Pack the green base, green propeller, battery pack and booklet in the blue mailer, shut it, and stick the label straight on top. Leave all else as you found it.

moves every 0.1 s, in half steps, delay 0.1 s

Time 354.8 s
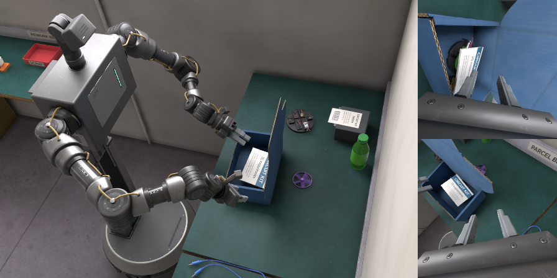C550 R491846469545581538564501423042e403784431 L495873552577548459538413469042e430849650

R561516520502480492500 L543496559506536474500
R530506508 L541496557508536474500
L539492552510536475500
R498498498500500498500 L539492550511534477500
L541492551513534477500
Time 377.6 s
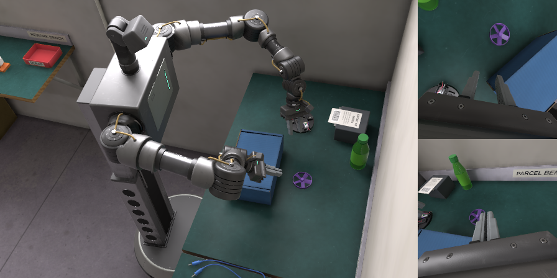C550 R524869502584555503504499400003e479787445 L545877559500592462410483459034e510789631

R496502502500494506500 L523504517477466509500
R496502504500494506500 L521506517475466509500
R496502504500494506500e494496494 L523506519475466509500
R494502506500494508500 L525506522475466511500
R494502504500494508500e491506483 L525504520475466511500
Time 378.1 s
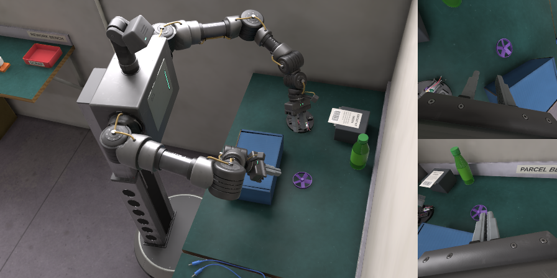C550 R522869504580560507510499400003e478785443 L551879564507583444429465439034e504798644

R494502502500494506500e491508481 L525506518475466511500
R494502502500494506500 L525506518475466509500
R494502504500494506500 L525504518475466509500
R496500504500492506500 L525504522475466511500
R496500506500492506500 L527506522475464511500
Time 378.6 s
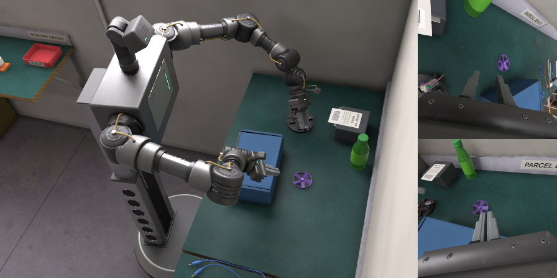C550 R521870504576564511515499401003e477785441 L557880568518571432451447431034e498807652

R494502506500488508500e493494484 L527506524475464511500
R492504508502484508500 L527506522475466509500
R492504508504480506500e476514459 L527504524475466511500
R489502509504476502500e469526448 L525506524475468511500
R487502511504470500500e461536444 L527504526475468511500
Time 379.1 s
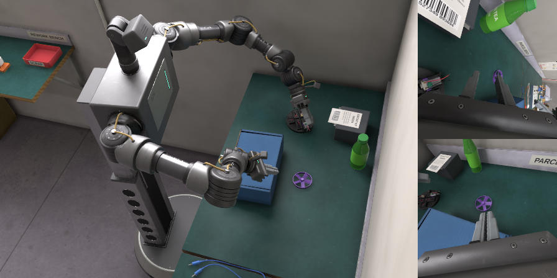C550 R520870506571568519525501403003e475785437 L563881573531560426473431433034e492813656

R487500515504466496500e463532450 L525506526475468509500
R485502517504464494500e463532452 L527506526475466511500
R483500519506460492500e459538453 L526506528475466511500
R481500519507458488500 L528506530475466511500
R481500517507460486500 L526506532475466511500
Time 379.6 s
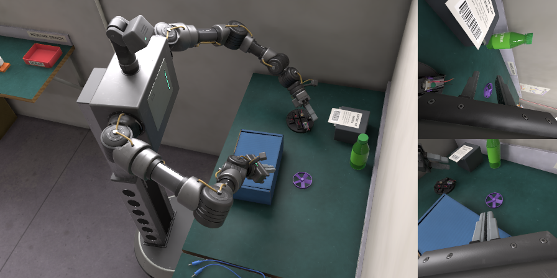C550 R516871510564565542553503415003e464794423 L570883580547547426499416446034e485822659

R481500515505464486500 L524506529475466511500
R485500511505470490500 L526506532475466511500
R489502509502480494500 L526508532475466513500
L526508534475466513500
L524508531475468511500
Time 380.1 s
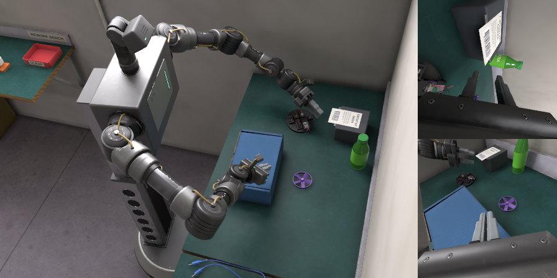C550 R513871513557558559572500430003e460797419 L576885588563538433521408467034e480830658

L524508531475470511500
L521506525482476507500
L513502517488482505500
L506502508
hold
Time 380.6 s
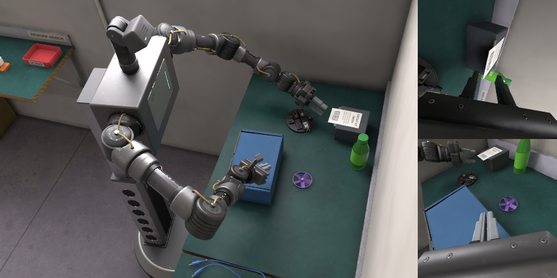C550 R513871513557558559572500430003e460797419 L581886594573533441532406487034e477834657

hold
L513502491498500500500
L527506482
L538506474
L540504472
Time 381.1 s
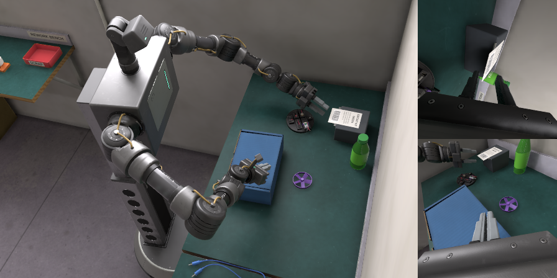C550 R513871513557558559572500430003e460797419 L584887592574533441532406488034e480835652

L531504480
L523500487
hold
hold
hold
